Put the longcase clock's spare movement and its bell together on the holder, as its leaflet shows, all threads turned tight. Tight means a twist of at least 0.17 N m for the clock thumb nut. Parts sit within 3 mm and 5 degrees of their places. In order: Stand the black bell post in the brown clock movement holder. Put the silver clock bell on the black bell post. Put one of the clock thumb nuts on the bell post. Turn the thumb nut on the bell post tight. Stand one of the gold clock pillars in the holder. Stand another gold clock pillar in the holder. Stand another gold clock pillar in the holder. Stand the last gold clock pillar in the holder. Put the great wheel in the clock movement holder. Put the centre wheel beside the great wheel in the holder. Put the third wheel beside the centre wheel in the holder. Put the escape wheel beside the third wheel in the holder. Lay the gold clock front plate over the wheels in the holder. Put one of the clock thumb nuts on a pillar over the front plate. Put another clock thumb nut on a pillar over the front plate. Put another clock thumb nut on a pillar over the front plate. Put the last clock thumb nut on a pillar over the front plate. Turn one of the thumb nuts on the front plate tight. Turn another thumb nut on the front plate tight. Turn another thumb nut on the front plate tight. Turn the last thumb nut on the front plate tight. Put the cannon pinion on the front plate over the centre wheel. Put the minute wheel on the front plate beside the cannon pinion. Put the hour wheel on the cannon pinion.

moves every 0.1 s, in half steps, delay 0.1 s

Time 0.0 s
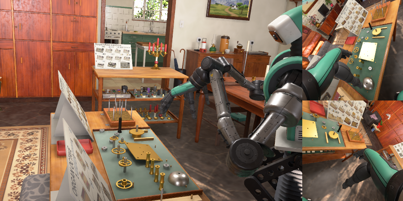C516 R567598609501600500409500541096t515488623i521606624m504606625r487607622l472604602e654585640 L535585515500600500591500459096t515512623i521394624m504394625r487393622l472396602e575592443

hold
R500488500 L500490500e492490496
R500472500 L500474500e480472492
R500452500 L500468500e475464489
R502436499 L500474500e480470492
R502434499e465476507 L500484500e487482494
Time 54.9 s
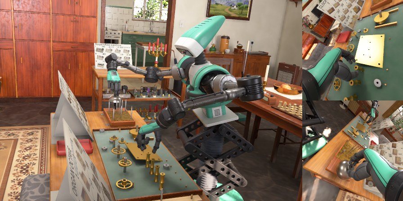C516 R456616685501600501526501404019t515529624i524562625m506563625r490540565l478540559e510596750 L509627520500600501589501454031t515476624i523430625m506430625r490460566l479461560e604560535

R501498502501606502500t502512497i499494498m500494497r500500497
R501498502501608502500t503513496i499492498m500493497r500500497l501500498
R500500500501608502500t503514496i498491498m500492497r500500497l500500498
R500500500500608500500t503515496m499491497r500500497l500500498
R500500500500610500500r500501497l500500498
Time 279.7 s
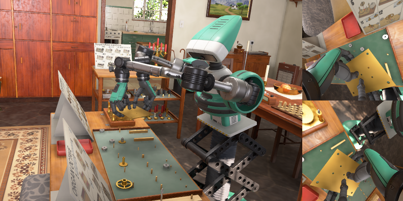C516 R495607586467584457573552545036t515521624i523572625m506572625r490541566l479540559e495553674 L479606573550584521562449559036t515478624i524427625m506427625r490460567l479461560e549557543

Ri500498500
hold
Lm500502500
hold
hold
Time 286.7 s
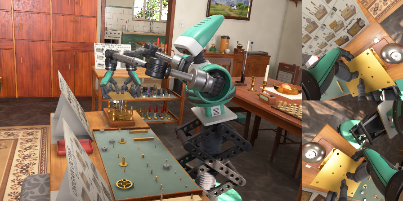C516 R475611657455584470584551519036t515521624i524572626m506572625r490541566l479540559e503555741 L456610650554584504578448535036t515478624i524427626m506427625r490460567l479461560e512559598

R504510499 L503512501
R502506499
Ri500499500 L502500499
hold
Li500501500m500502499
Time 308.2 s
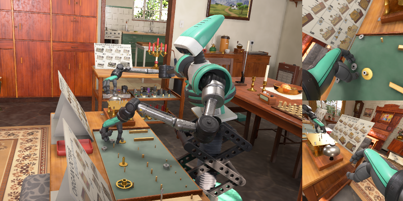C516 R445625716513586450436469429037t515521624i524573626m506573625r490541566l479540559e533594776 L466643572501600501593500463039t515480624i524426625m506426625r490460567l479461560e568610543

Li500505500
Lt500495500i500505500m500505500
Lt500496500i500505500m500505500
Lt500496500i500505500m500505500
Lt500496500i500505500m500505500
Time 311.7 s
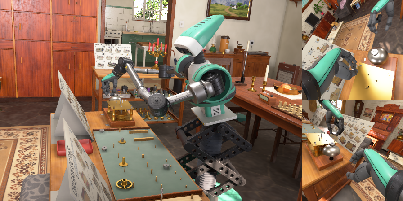C516 R445625716513586450436469429037t515521624i524573626m506573625r490541566l479540559e533594776 L449612664500600500589500455017t516470624i524438626m507437625r490457556l478458551e517603592

L499520504
hold
hold
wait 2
L500502500501500502500
L501504502503500503500
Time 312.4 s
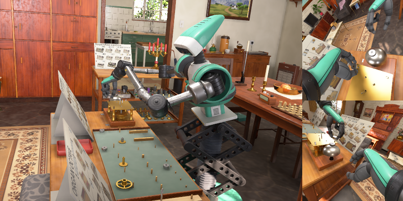C516 R445625716513586450436469429037t515521624i524573626m506573625r490541566l479540559e533594776 L449615665501600500589500454017t516470624i524438626m507437625r490457556l478458551e517604594

L501504502
hold
hold
L501500502
hold
hold
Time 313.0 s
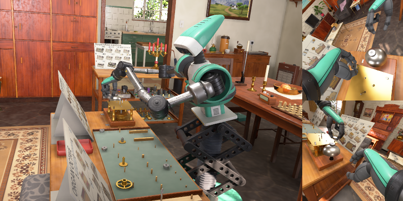C516 R445625716513586450436469429037t515521624i524573626m506573625r490541566l479540559e533594776 L449616666499600502589502454017t516470624i524438626m507437625r490457556l478458551e518605593

hold
L502500499
L502504499
L500506500
L500506500
L500504500
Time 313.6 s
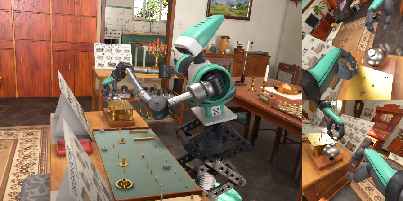C516 R445625716513586450436469429037t515521624i524573626m506573625r490541566l479540559e533594776 L449617666499600502589501454017t516470624i524438626m507437625r490457556l478458551e518606593

L502504499
L500506500
L500508500
L500508500
L502506499
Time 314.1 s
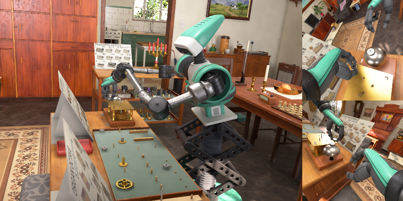C516 R445625716513586450436469429037t515521624i524573626m506573625r490541566l479540559e533594776 L449619666499600502589501454017t516470624i524438625m507438625r490457556l478458551e519607593

L500504500
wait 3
L500500500t501492498i499504499m499504498
R500500500 L500498500t500499500i500500501m500500501
Lt500501500i500499500m500499500
L502494499t500501500i500498500m501498500
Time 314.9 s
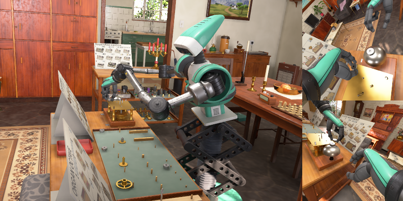C516 R445625716513586450436469429037t515521624i524573626m506573625r490541566l479540559e533594776 L449619666499600502589502454020t516472624i524437626m506437626r490457556l478458551e519607593

L503478497t500502499i500498499m500498499
L507462489t500502500i500497500m500497500
L517462469500498500500t500508500i500491500m500491500r500502503l501502502
L528472444t500508500i499490500m500490500r500501503l500501503
L540484422500496500500i499493500m500493500r500502506l501502505
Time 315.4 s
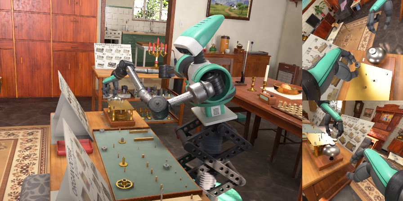C516 R445625717513586450436468429037t515521624i524573626m506573625r490541566l479540559e533594776 L451613662499600502589502455032t516477624i524429626m507430625r490458558l478459552e518605591

L549492406r500501505l500501504e536516419
L553500398499496498500t499501500r500500504
L553504398499496498500r500500502l500500502
L554510400499496498500r500500502
L554512400499496498500l501500502
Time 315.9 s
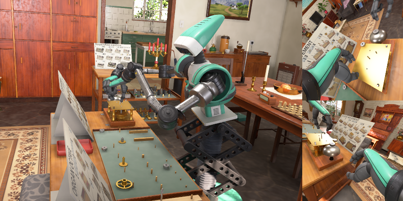C516 R445625716513586450436469429037t515521624i524573626m506573625r490541566l479540559e533594776 L466613635498600502591502458041t515481624i523425626m507425625r490459564l478460558e532611568

L553512398499496498500r500500502
L553512398499496498500r500501501
L553512398
L555512398499496498500
L555512398499496498500
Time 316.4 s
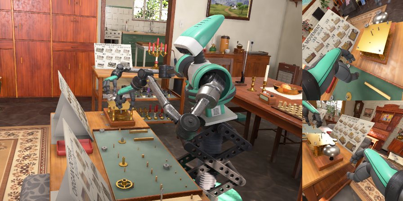C516 R445625716513586450436468430037t515521624i524573626m506573625r490541566l479540559e533594776 L478615612499600502592502461041t515481624i523425626m507425625r490460566l479460559e550612552

L553514398499496498500
L552514401499496498500
L553512405497496499500e611466466
Re499494503 L553510405e598508497
L554512400499496498500e583544523
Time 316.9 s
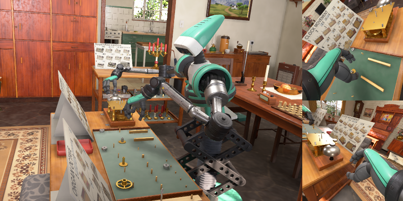C516 R445625716513586450436469429037t515521624i524573626m506573625r490541566l479540559e533594776 L492618587499600502593502464041t515481624i523425626m507425625r490460566l479460559e579604538

L555514398
L555516398499494496500
L555514398
L555514398499496496500e550524530
L555516400499496498500e546514525
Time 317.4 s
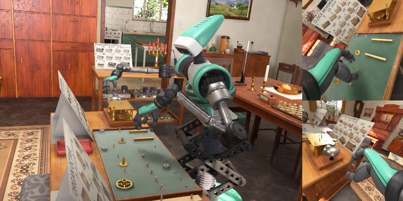C516 R445625716513586450436469430037t515521624i524573626m506573625r490541566l479540559e533593776 L507622558499600502595502467041t515481624i523425626m507425625r490460566l479460559e601618548

L555516400499496498500
L555518400499496498500
L554520400499496496500
L553526405499496496500
L550530410499496498500
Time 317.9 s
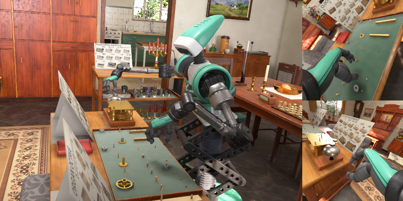C516 R445625716513586450436469430037t515521624i524573626m506573625r490541566l479540559e533593776 L519626535500600502595501470041t515481624i523425626m507425625r490460566l479460559e607620552

L542536423499496498500
L533540441
L520540466
L508534485500498500500
L501520496
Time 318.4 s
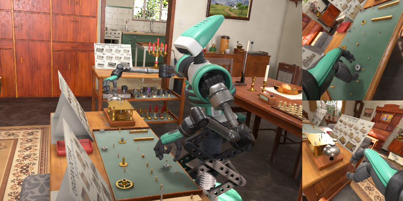C516 R445625716513586450436469429037t515521624i524573626m506573625r490541566l479540559e533593776 L528635520500600502596500472041t515481624i523425626m507425625r490460566l479460559e610621555

L500508500
hold
hold
hold
L497510503
L493518504498500501500
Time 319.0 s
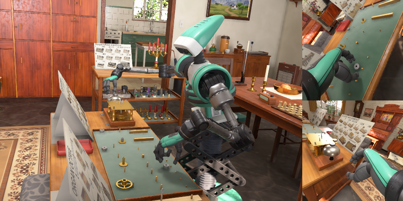C516 R445625716513586450436469429037t515521624i524573626m506573625r490541566l479540559e533593776 L528637520500600502596500473041t515481624i523425626m507425625r490460566l479460559e611622556

L495522504
L499518503
L500516500
L500514500
hold
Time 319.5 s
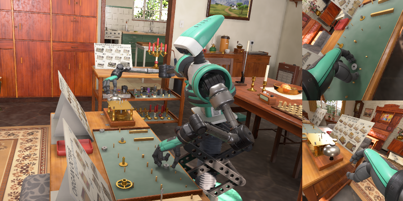C516 R445625716513586450436469429037t515521624i524573626m506573625r490541566l479540559e533593776 L527642520500600501596500473041t515481624i523425626m507425625r490460566l479460559e611623558

hold
hold
Lt500496501i500506500m500505500
L500500500
Lt500495500i500507500m500505500
Lt500494500i500506500m500505500
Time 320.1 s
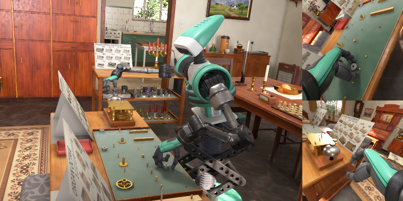C516 R445625716513586450436469429037t515521624i524573626m506573625r490541566l479540559e533593776 L527643520500600501596500473034t515479625i523430626m507429625r490460566l479460559e611624558

Lt500494500i500506500m500505500
Lt500495500i500507500m500505500
Lt500494500i500507500m500505500
Lt500494500i500507500m500505500
Lt500499499i500502499m500506500
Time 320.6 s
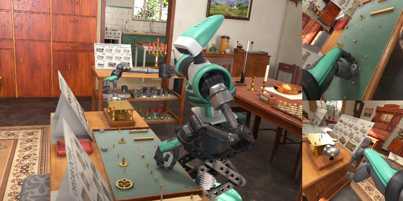C516 R445625716513586450436469429037t515521624i524573626m506573625r490541566l479540559e533593776 L527642521500600501596500473019t515473625i524439627m507437626r490460566l479460559e611624558

Lt501493498i499505498m499502499
Lt501486496i499507497m499504497r500499498l500500498
Lt502479494i498510497m499506497r500500497
L500496500t502479494m500507497r500500497l501500497
L500488500i498510497r500500497
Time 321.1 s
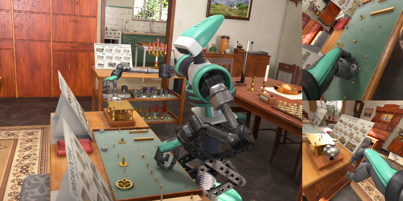C516 R445625716513586450436469429037t515521624i524573626m506573625r490541566l479540559e533593776 L527643520500600501596500473017t515471624i524440626m506438625r490460564l479460557e611624558

L499478503t502481494i498511496r500500497l501500498
L496470506r500500497l500500498
L489466516500498500500
L481466532500496500500r500499497l500500498
L470466550500494500500
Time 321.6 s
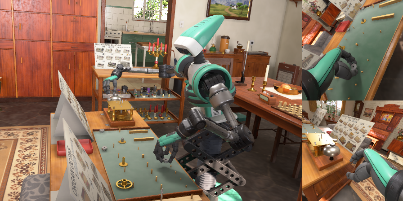C516 R445625716513586450436469429037t515521624i524573626m506573625r490541566l479540559e533593776 L525636523500600501597500474016t515471625i524440626m506438625r490460560l479460554e610623556

L461466568500490500500r500499498l500499498
L451466581500488500500
L446470591500488500500r499499498
L443472595500488500500
L443476595501488502500r500499499l500499499
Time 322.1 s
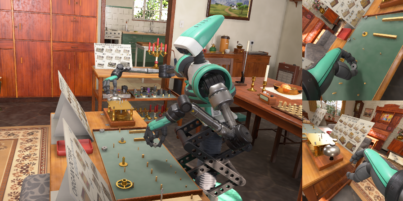C516 R445625716513586450436469429037t515521624i524573626m506573625r490541566l479540559e533593776 L514628542500600500599500483016t515470624i524440626m506438625r490459557l479459552e607622554

L441476597501488502500
L441476597501488502500
L441476597501488502500
L440478600503488501500
L443480595503490501500
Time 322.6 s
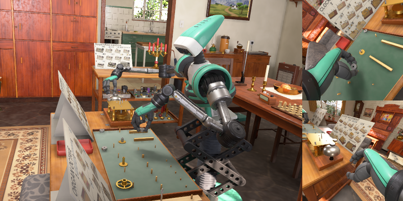C516 R445625716513586450436469429037t515521624i524573626m506573625r490541566l479540559e533593776 L499622568500600500600500494016t515470624i524440626m506438625r490458556l478458551e596615545

L450480586501490502500
L454482576501490502500e410480494
L451482581503488501500e389528526
L445480594503488501500e369546551
L442480599503488501500
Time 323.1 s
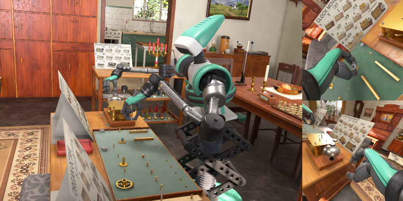C516 R445625716513586450436469429037t515521624i524573626m506573625r490541566l479540559e533593776 L484618592501600500600499505016t515470624i524440626m506438625r490458556l478458551e565609543

L442478599500488500500
L445480600500488500500
L445482600500488500500
L445486596501488502500
L446490591501490502500
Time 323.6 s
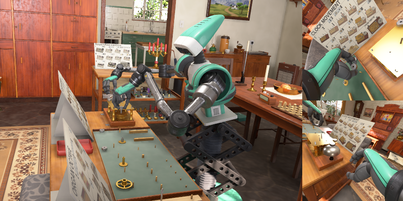C516 R445625716513586450436469429037t515521624i524573626m506573625r490541566l479540559e533593776 L470613615501600500599499515016t515470624i524440626m506438625r490458556l478458551e540612559

L455496580500490500500
L464502564500492500500
L478510541
L488518521501498502500
L496514508
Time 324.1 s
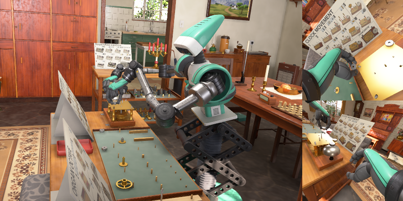C516 R445625716513586450436469429037t515521624i524573626m506573625r490541566l479540559e533593776 L460615632501600500598499522016t515470624i524440626m506438625r490458556l478458551e526610577

L499506503
hold
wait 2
L499502503501500502500
L498504507499500503500
hold
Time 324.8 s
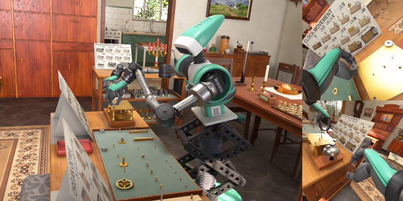C516 R445625716513586450436469429037t515521624i524573626m506573625r490541566l479540559e533593776 L460616632500600500598500522016t515470624i524440626m506438625r490458556l478458551e526610577

hold
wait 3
L503502501
L503504501
L502506499
L500506500
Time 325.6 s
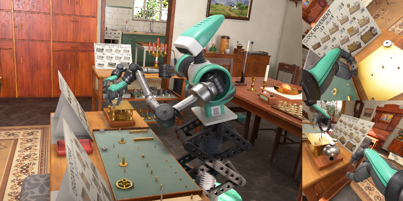C516 R445625716513586450436469429037t515521624i524573626m506573625r490541566l479540559e533593776 L460617633499600500598501522016t515470624i524440626m506438625r490458556l478458551e526611577

L500506500
L500506500
L502506499
L502506499
L500508500
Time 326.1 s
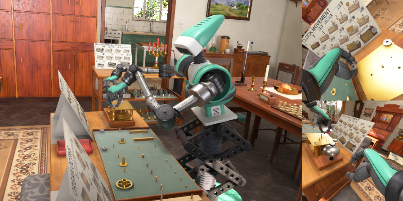C516 R445625716513586450436469429037t515521624i524573626m506573625r490541566l479540559e533593776 L460618633500600500598501522016t515470624i524440626m506438625r490458556l478458551e527611577

L500508500
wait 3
Lt501491498i499506498m500504498
Lt500501500i500501500m500501500
L502498499i500499500m500499500
L502494499t500501500i500498500m500498500
L501478497500502500500t500501500i500498500m500498500
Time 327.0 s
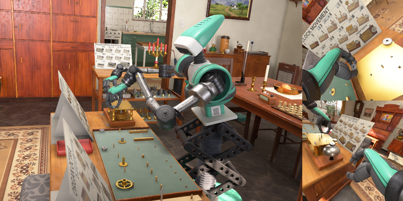C516 R445625716513586450436469429037t515521624i524573626m506573625r490541566l479540559e533593776 L460620633499600500598501522020t515472625i525438626m506436626r490458556l478458551e527612577

L501464491500506500500t500503500i499498500m500498500
L501466479500512500500t500507500i499490499m500492500r500500503l500501503
L501480464500518500500t500509500i499488499m500490500r500501504
L500492449500528500500t500506500r500503504l501502506
L501498439500534500500i500497500r500501505e538498437
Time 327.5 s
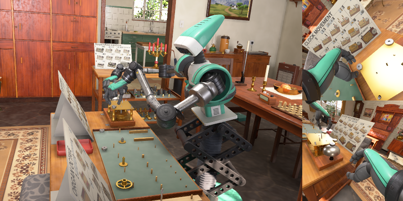C516 R445625716513586450436469429037t515521624i524573626m506573625r490541566l479540559e533593776 L460613628499600500599501512038t515480625i523427625m506427626r490459559l478459554e529610571

L500502430500536500500r500500504l500500503
L500506429502538499500r500499503l500500502
L500510429502540499500r500500502
L500512429501540502500r500500502
L502512428501538502500l500500501
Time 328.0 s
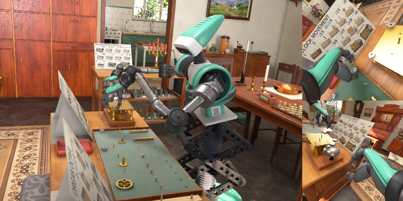C516 R445625716513586450436469430037t515521624i524573626m506573625r490541566l479540559e533593776 L460615612500600500598500481041t515482625i524425625m506425626r491460564l479461559e539610558

L502514428500538500500
L500516429499538498500
L500516429500540500500
L502516428500540500500
L502516430500540500500
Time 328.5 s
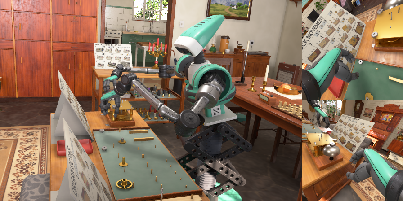C516 R445625716513586450436469430037t515521624i524573626m506573625r490541566l479540559e533593776 L460619591500600500584501445041t515482625i524425625m506425626r490460566l478461560e550608549

L500518430500538500500
L500520430500538500500
L500520429500540500500
L500520430499540498500
L500520430499540498500
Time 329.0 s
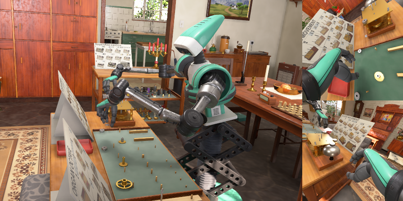C516 R445625716513586450436469429037t515521624i524573626m506573625r490541566l479540559e533593776 L460623575500600501563501422041t515482625i524425625m506425626r490460566l478461560e550606548

L502522430498540501500
L501526432498538501500
L500526435498536501500
L500526443498532501500
L502528455500526500500
